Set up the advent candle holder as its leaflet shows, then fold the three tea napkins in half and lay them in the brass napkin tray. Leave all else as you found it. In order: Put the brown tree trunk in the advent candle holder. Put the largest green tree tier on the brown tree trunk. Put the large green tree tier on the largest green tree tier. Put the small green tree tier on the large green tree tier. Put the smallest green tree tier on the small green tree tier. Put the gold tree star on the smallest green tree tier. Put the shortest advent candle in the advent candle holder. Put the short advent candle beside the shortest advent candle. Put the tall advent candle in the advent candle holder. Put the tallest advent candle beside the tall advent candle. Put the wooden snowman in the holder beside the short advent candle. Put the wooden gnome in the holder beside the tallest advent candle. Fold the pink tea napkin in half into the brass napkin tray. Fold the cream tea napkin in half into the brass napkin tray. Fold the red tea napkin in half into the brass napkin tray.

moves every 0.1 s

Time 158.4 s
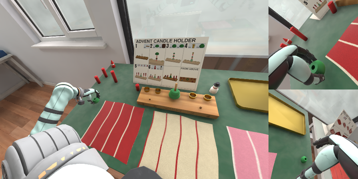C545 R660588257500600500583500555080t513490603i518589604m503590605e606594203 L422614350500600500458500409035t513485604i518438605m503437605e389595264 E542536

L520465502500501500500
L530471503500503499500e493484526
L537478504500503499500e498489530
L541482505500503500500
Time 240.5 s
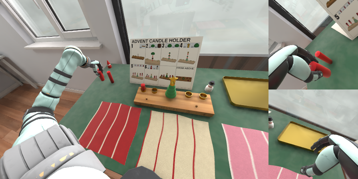C546 R635586282473594521562500579049t513508605i518570605m503570605e616579190 L436589380499600501477501403019t513477604i518446605m503446605e392578302 E540536

L542491479499509499500e502492508
L543493480499509500500e504491511
L543493482500508500500e506490513
L543494482500508499500
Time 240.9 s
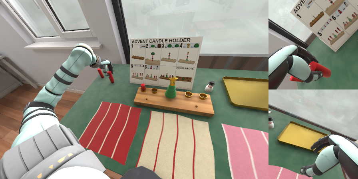C546 R635586282473594521562500579049t513508605i518570605m503570605e616579190 L455587372499600501465500406019t513477604i518446605m503446605e393573306 E540536

L544495482499508499500
L544494483499508499500
L544494483500508499500
L543495483500508499500e517484521
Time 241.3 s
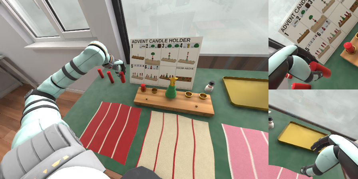C546 R635586282473594521562500579049t513508605i518570605m503570605e616579190 L474585365499600500454500411019t513477604i518446605m503446605e398565314 E540536

L543495484500508499500e520486522
L544497486500508498500e524488523
L544500487500507498500e529496524
L545503490500506498500e534508524
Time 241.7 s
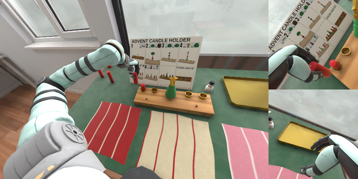C546 R634586282473594521562500579049t513508605i518570605m503570605e616579190 L493585359499600501445500417019t513477604i518446605m503446605e408559324 E540536

L545506492500505498500e539517523
L545508493500505498500e542522520
L544510494500505498500e542524516
L534514495e532523509
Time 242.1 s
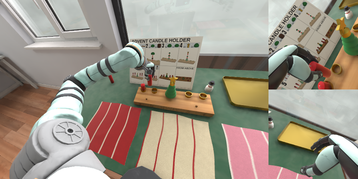C546 R634586282473594521562500579049t513508605i518570605m503570605e616579190 L512590356500600500439500421019t513477604i518446605m503446605e425567332 E540536

L521519497500502499500
L511518499
L504514499
L500508499
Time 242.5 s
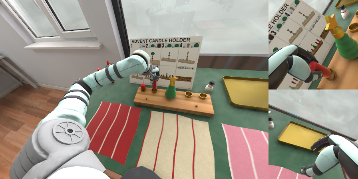C546 R634586282473594521562500579049t513508605i518570605m503570605e616579190 L517598356501600500438501421019t513477604i518446605m503446605e430574332 E540536

hold
L500498499
hold
hold
hold
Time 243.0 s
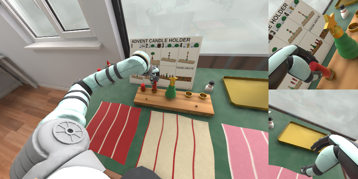C546 R634586282473594521562500579049t513508605i518570605m503570605e616579190 L517598356501600500438501421019t513477604i518446605m503446605e430574332 E540536

L499500500
L499502501
L499503501
L499503500
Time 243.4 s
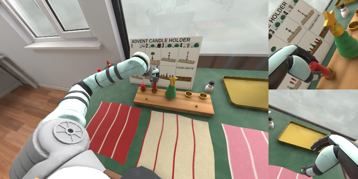C546 R634586282473594521562500579049t513508605i518570605m503570605e616579190 L517600357501600500438501421019t513477604i518446605m503446605e429575332 E540536

L499503499
L499503499
L500503499
L500503499
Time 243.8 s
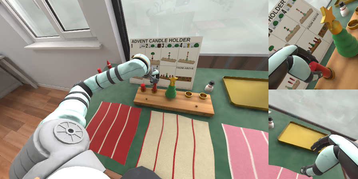C546 R634586282473594521562500579049t513508605i518570605m503570605e616579190 L517602357501600500438501421019t513477604i518446605m503446605e429576331 E540536

L499503499t500487497i499510497m501505499
L499503499
L499502500
L499502500
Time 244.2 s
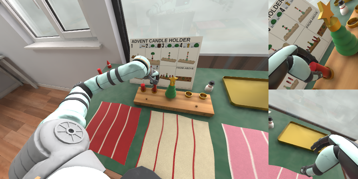C546 R634586282473594521562500579049t513508605i518570605m503570605e616579190 L517604357501600500438501421019t512478605i518447605m503446605e429577331 E540536

L500503499
L500503499
L499502499
L499502499
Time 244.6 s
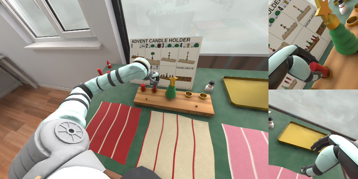C546 R634586282473594521562500579049t513508605i518570605m503570605e616579190 L517606357501600500438501421019t512478605i518447605m503446605e429578330 E540536

L499502499
hold
L499503500
Lt501485496
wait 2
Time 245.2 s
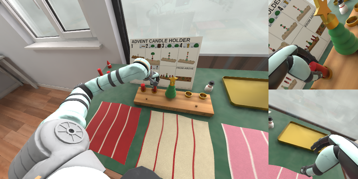C546 R635586282473594521562500579049t513508605i518570605m503570605e616579190 L517606357501600500438501421019t512478605i518447605m503446605e429579331 E540536

L499501500
L499499500t501489498i499507498m500503499
Lt500496499i500502499m500501499
Lt500501500i500499500m500499500
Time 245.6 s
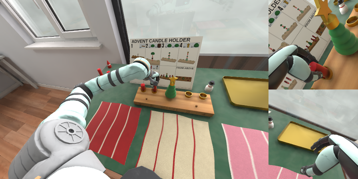C546 R634586282473594521562500579049t513508605i518570605m503570605e616579190 L517606357501600500438501421020t512479605i518447605m503446605e429579331 E540536

Lt500501500i500499500
Lt500501500i500498500m500498500
Lt500502500i500497500m500497500
L499499499t500505500i500493500m500493500
Lt500510500i500489500m500489500
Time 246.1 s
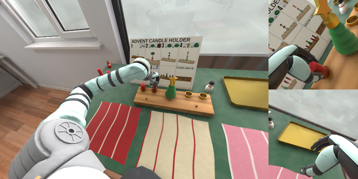C546 R634586282473594521562500579049t513508605i518570605m503570605e616579190 L517606357501600500438501421025t512481605i518444605m503444605e429579330 E540536

Lt501507500
hold
Li499498500
hold
hold
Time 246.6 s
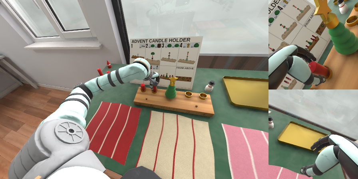C546 R634586282473594521562500579049t513508605i518570605m503570605e616579190 L517606357501600500438501421042t513488605i517433605m503433605e429579330 E540536

Lt500499500
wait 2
L499492499
L499484499
L499477499
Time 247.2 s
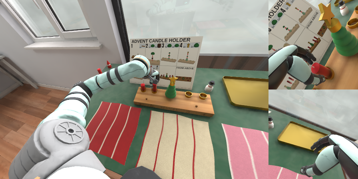C546 R634586282473594521562500579049t513508605i518570605m503570605e616579190 L517603357501600500438501421042t513488605i517433605m503433605e429577331 E540536

L498472500
L487472505500498500500
L475476510500495500500e484484498
L466484514500493500500e476487493
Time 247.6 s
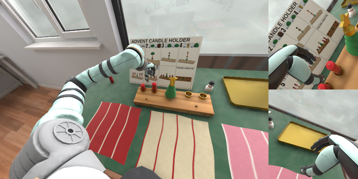C546 R634586282473594521562500579049t513508605i518570605m503570605e616579190 L509591360501600500442501418042t513488605i517433605m503433605e425569332 E540536

L461492516500493500500e471487489
L459496517500493500500e469487486
L459497517500492501500e473487486
L459497516500492501500e476489485
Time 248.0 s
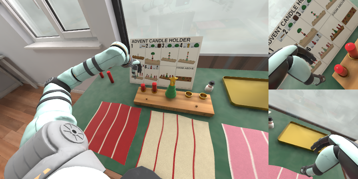C546 R635586282473594521561500579049t513508605i518570605m503570605e616579190 L491590368501600500452501412042t513488605i517433605m503433605e411563326 E540536

L459496516500492501500e478491485
L459496517500492501500
L460497517500492501500
L460497517500492501500
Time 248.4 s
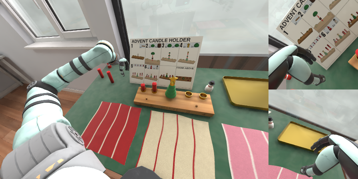C546 R635586282473594521561500579049t513508605i518570605m503570605e616579190 L474589376501600500463500407042t513488605i517433605m503433605e401559318 E540536

L459497517500492501500e490508489
L460497518500492501500
L461498520500492501500
L462498521501492501500
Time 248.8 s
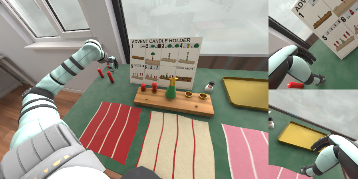C546 R635586282473594521562500579049t513508605i518570605m503570605e616579190 L458588384501600500473500404042t513488605i517433605m503433605e397562314 E540536

L462499522501491501500
L463499524500490501500
L465499525500490500500
L466500526501490500500
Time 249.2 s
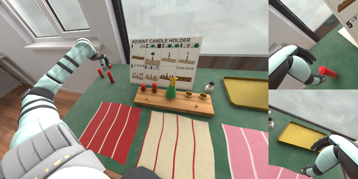C546 R635586282473594521562500579049t513508605i518570605m503570605e616579190 L440588397501600500488500401042t513488605i517433605m503433605e397563313 E540536

L466501527501490501500e509503509
L467500528501490501500
L468501529501490501500
L468502529501490501500
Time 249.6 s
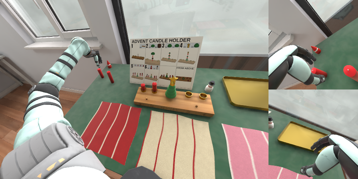C546 R635586282473594521562500579049t513508605i518570605m503570605e616579190 L425589410501600500503500400042t513488605i517433605m503433605e401562317 E540536

L469503528501490501500
L476508522501493501500
L483513516501496501500
L489514510
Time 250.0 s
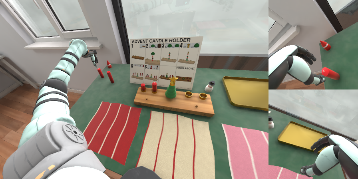C546 R635586282473594521562500579049t513508605i518570605m503570605e616579190 L416593418501600500512500401042t513488605i517433605m503433605e408563323 E540536

L494511506
L498506502
hold
hold
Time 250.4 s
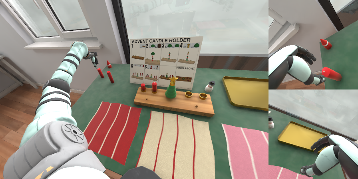C546 R635586282473594521562500579049t513508605i518570605m503570605e616579190 L414597420500600500513500401042t513488605i517433605m503433605e410564324 E540536

L501498498500500500500
hold
L501501498
L501504498
L501507498
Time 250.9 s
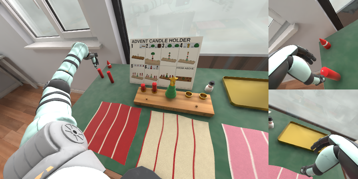C546 R635586282473594521562500579049t513508605i518570605m503570605e616579190 L414598420500600500513500401042t513488605i517433605m503433605e410565324 E540536

L502509497
L502513497
L501515497
L500514498
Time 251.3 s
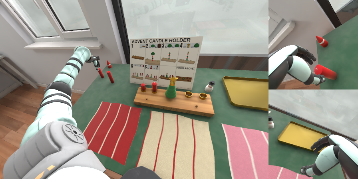C546 R635586282473594521562500579049t513508605i518570605m503570605e616579190 L415604420500600500513500401042t513488605i517433605m503433605e410568323 E540536

L500511498
L500508498
L500505499
L500501499
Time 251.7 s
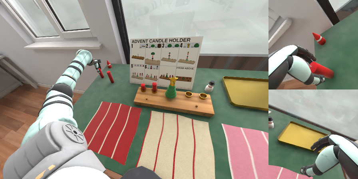C546 R635586282473594521562500579049t513508605i518570605m503570605e616579190 L415609420500600500513500401042t513488605i517433605m503433605e410570323 E540536

hold
Lt500497500i500503500m500503500
Lt500495500i500505500m500505500
hold
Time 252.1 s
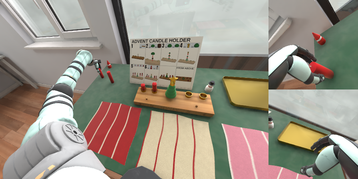C546 R635586282473594521562500579049t513508605i518570605m503570605e616579190 L415609420500600500513500401036t513485605i517436605m503437605e410570323 E540536

Lt500495500i500505500m500505500
Lt500495500i500505500m500505500
Lt500495500i500505500m500505500
Lt500495500i500505500m500505500
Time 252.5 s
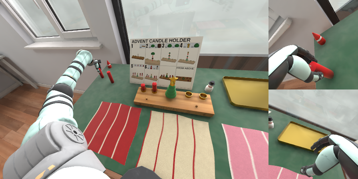C546 R635586282473594521562500579049t513508605i518570605m503570605e616579190 L415609420500600500513500401025t513480605i517442605m503442605e410570323 E540536

Lt500495500i500505500m500505500
Lt500495500i500505500m500505500
Lt500497499i500502500m500501500
Lt500492498i500504499m500501499
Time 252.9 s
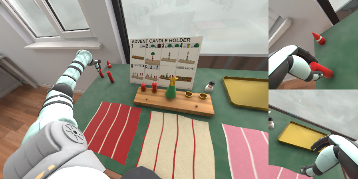C546 R635586282473594521562500579049t513508605i518570605m503570605e616579190 L415609420500600500513500401021t513479605i517445606m503445606e410570323 E540536

Lt501486495i500507497m500503498
Lt501485495i500508497
Lt501485496i500509497m500506498
hold
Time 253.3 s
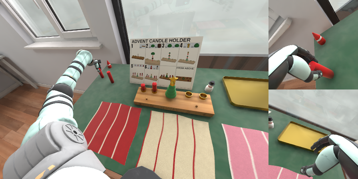C546 R635586282473594521562500579049t513508605i518570605m503570605e616579190 L415609420500600500513500401019t513476604i518445605m503444605e410570323 E540536

Lt501489497i499508498
Lt500491498i499507499m501504499
hold
hold
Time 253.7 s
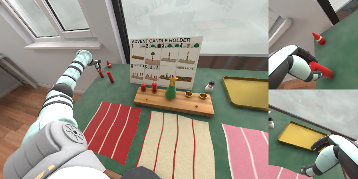C546 R635586282473594521562500579049t513508605i518570605m503570605e616579190 L415609420500600500513500401020t513477605i518445606m503444605e410570323 E540536

hold
hold
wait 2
Lt502489498
hold
